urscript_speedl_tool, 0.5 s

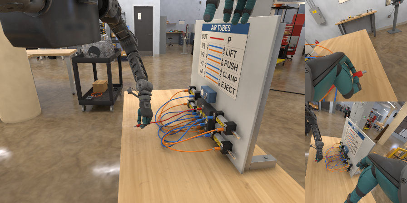R 123 -15 366, -15 98 11, 60 0 80, 96, tips 15 -12 123, 21 106 124, 4 106 125, -13 107 122. L -64 499 851, -26 96 -11, -41 0 91, 0, tips 18 -36 105, 18 -58 107, 6 -44 63, -10 -43 56. Base. Camera 575, 0 38 92, 100 0 0

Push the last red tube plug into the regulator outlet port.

speedl(in_tool([0.000, 0.000, 0.000, 0.00, 0.00, 0.00]), a=5) # right
rq_move(0) # right
set_thumb([0.000, 0.000, 0.000]) # right
set_index([0.000, 0.000, 0.000]) # right
set_middle([0.000, 0.000, 0.000]) # right
set_ring([0.000, 0.000, 0.000]) # right
speedl(in_tool([0.009, -0.002, -0.052, -0.04, -0.01, 0.09]), a=5) # left
rq_move(255) # left
set_thumb([0.000, 0.000, 0.000]) # left
set_index([0.000, 0.000, 0.000]) # left
set_middle([0.000, 0.000, 0.000]) # left
set_ring([0.000, 0.000, 0.000]) # left
set_base([0.000, 0.000, 0.000])
